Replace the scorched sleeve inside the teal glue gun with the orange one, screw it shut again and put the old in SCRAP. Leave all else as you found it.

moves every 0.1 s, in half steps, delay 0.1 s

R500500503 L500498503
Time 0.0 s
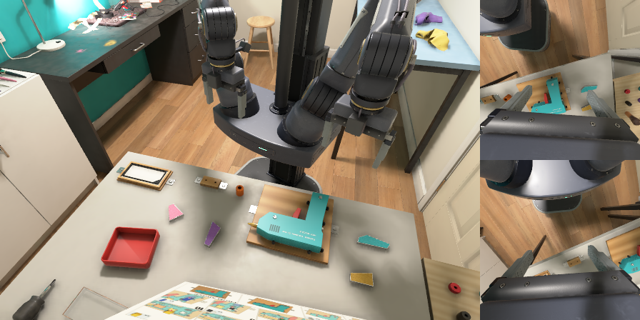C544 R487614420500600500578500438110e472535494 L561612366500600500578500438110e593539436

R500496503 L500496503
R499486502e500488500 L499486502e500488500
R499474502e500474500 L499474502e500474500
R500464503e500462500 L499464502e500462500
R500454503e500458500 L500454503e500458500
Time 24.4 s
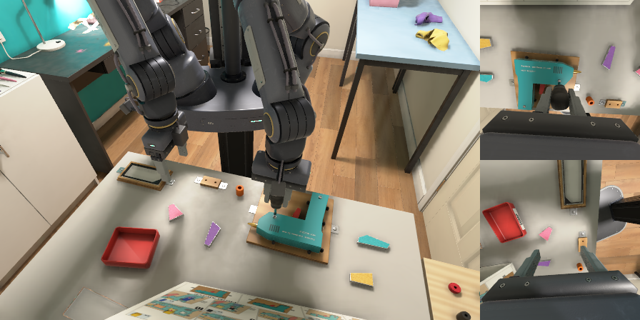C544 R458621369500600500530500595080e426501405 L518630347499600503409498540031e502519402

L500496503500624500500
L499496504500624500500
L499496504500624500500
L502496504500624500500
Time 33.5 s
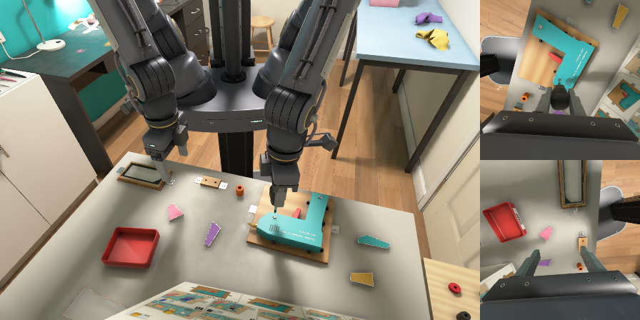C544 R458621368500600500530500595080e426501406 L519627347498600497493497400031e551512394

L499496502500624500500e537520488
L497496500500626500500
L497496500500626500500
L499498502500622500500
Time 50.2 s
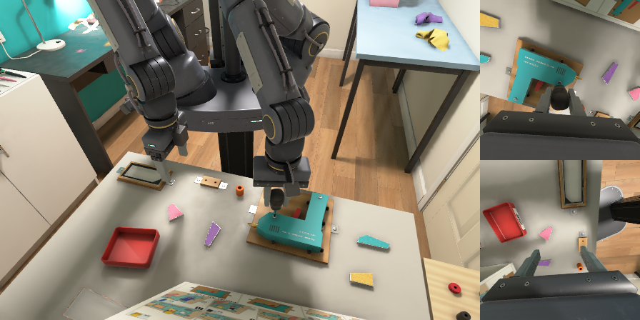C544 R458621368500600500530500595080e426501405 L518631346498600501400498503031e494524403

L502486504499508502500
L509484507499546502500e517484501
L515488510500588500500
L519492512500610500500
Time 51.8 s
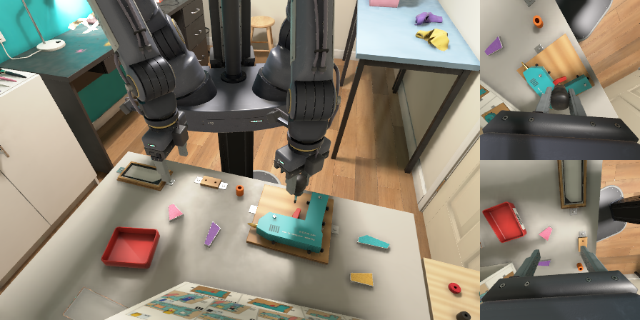C544 R458621368500600500530500595080e426501406 L531625354502600501589498546031e532505403

L521496512500616500500
L521498512498616499500
L523500510498614499500
L523500510500618500500
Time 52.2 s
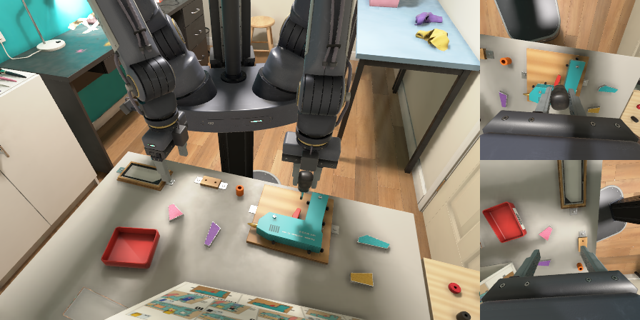C544 R458621368500600500530500595080e426501406 L535624355502600499597498474031e544503404

L521500509500616500500
L521500509500616500500
L520502510500616500500
L518502509500614500500
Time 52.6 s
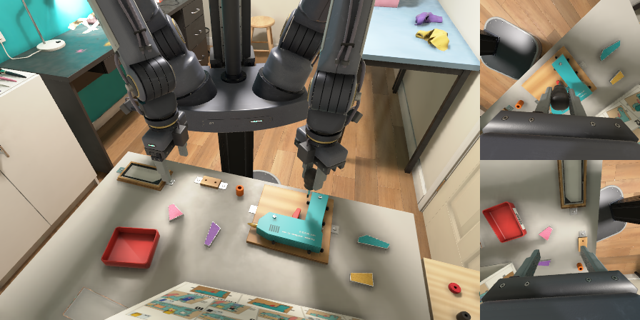C544 R458621368500600500530500595080e426501406 L539625357500600497544497410031e557504404

L518502509500618500500
L518502509500616500500
L520502510500618500500
L519502512499618502500e539512505
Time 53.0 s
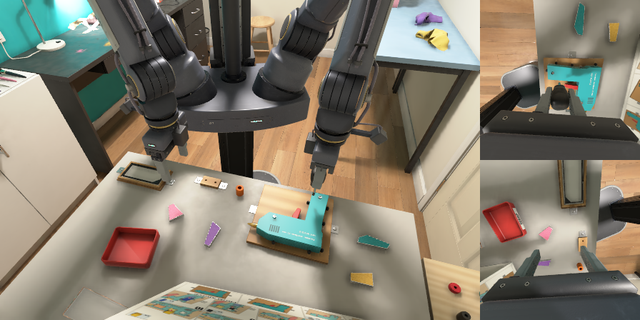C544 R458621368500600500530500595080e426501406 L543625358498600498463498407031e568507405

L519500512499616502500e536512506
L517500511498616499500e538514507
L517502511498610499500e536518506
L509502507500572500500
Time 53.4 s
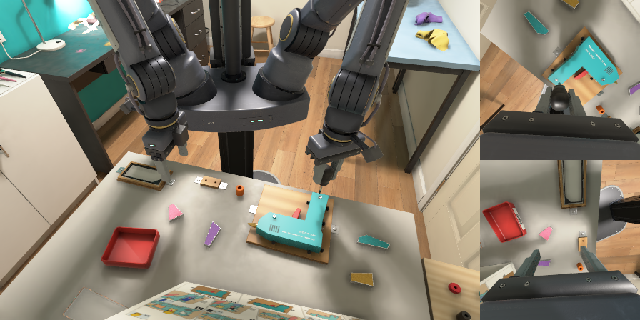C544 R458621368500600500530500595080e426501405 L548626360497600500403497476031e576509406

hold
L499498502
hold
L500498503500500500500
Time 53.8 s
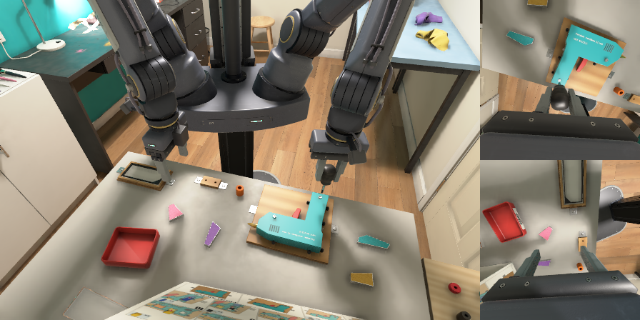C544 R458621368500600500530500595080e426501406 L549626361497600501400497507031e579511407

hold
L499504502
L499514502
L499520502
L499518502
L499514502
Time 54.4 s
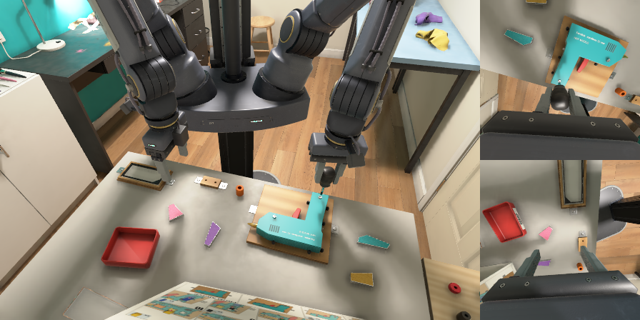C544 R458621368500600500530500595080e426501406 L549629361497600501400497507031e579512405

L500510503
L500506503500474500500
L500504503500428500500
L500504503500392500500
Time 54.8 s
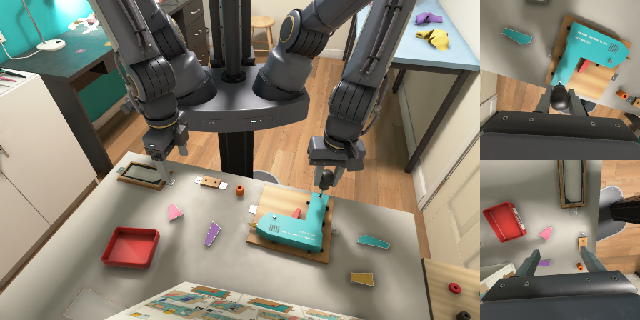C544 R458621369500600500530500595080e426501406 L549631361497600501400497501031e579513404

L500504503500380500500
L500504503500376500500
L500504503500374500500
L502504504500376500500
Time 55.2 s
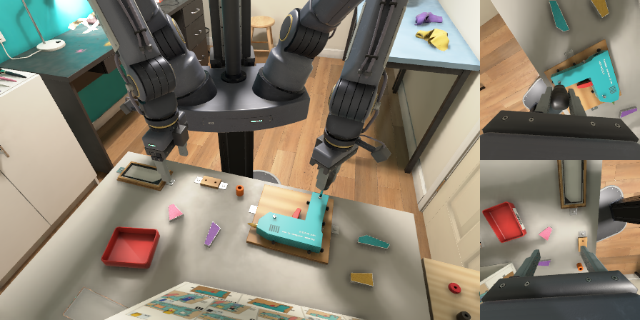C544 R458621369500600500530500595080e426501405 L549631361497600499423497437031e572509404

L500504503500376500500e448486492
L500502503500376500500
L499502504500376500500
L499502504500378500500
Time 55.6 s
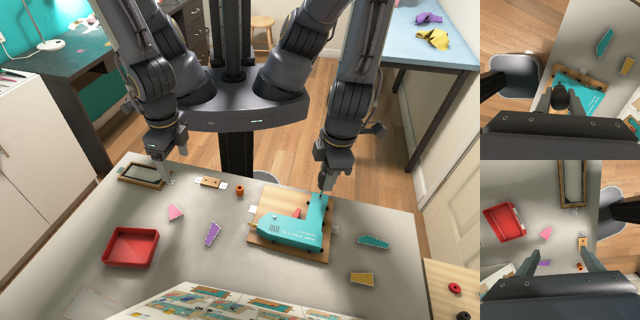C544 R458621369500600500530500595080e426501405 L550631362499600497511497401031e562506403

L499502504500378500500
L499502504500378500500
L499502504500378500500
L498502503500378500500e440502489
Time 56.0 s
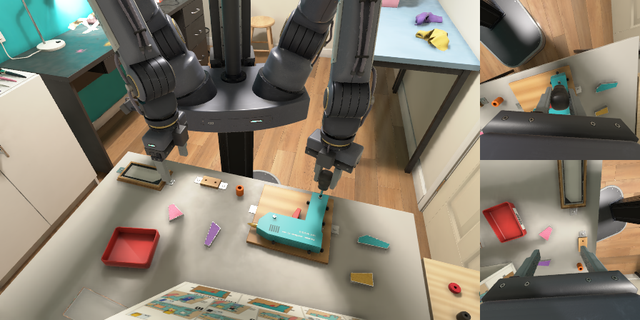C544 R458621368500600500530500595080e426501405 L550631362502600498584497445031e552505403

L499502502500378500500
L499502502500378500500
L499502502500376500500
L499502502500378500500
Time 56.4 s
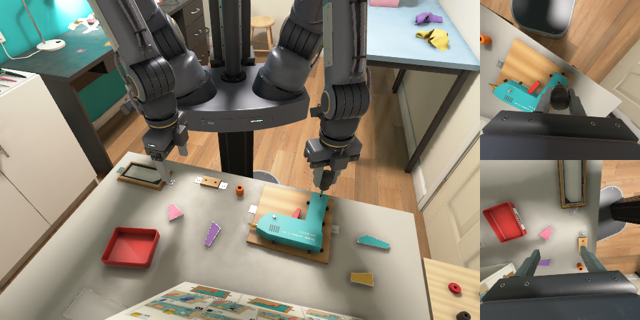C544 R458621368500600500530500595080e426501405 L549631362502600500595498530031e541505401

L499502502500376500500
L499502502500378500500
L499502502500376500500e437522489
L500502500500376500500
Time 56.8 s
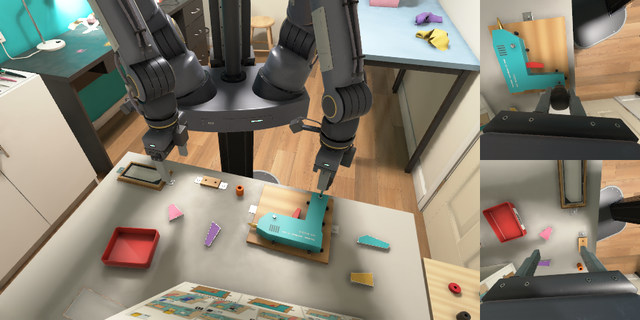C544 R458621368500600500530500595080e426501405 L549631362501600502538498592031e530507400

L500502500501376498500
L500502500501376498500
L502502501500376500500
L502502501500376500500
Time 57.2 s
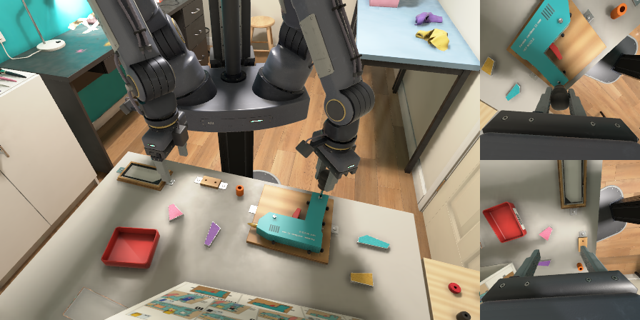C544 R458621368500600500530500595080e426501405 L549631362500600503463497593031e518512399

L502502501500378500500
L502502501501380498500
L502502501500378500500
L502498501500404500500e460532496
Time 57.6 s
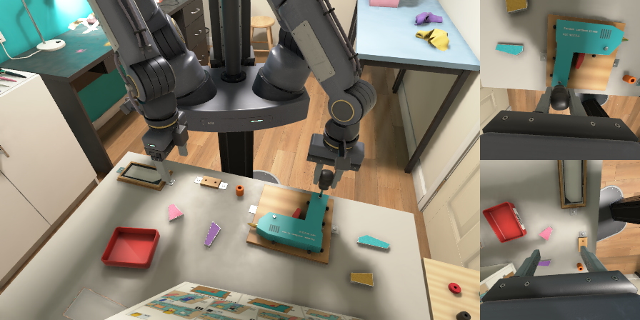C544 R458621368500600500530500595080e426501405 L549631361497600501402497520031e509517398

L502490501500450500500
L500486503501514498500
L498488503500574500500
L498494503500610500500
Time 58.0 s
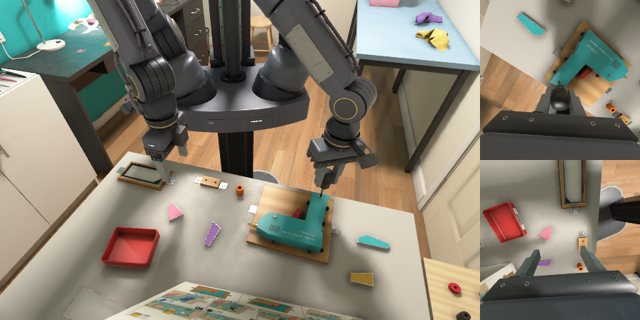C544 R458621368500600500530500595080e426501406 L549630361498600500402498483031e504520398

L500496503500622500500
L500496503500624500500
L499496502500624500500
L498496503500622500500
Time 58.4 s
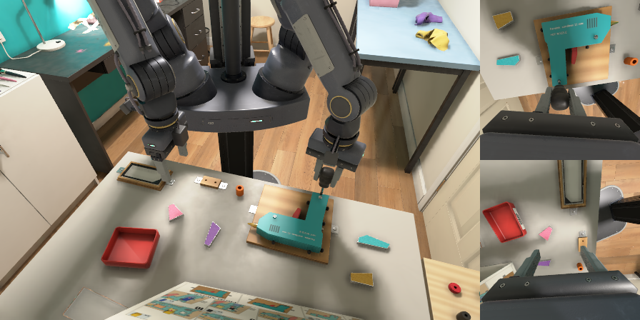C544 R458621368500600500530500595080e426501405 L549629361499600502421498562031e514513400

L499496504500622500500
L501496506500624500500e549478508
L502496504500626500500
L502496504500622500500
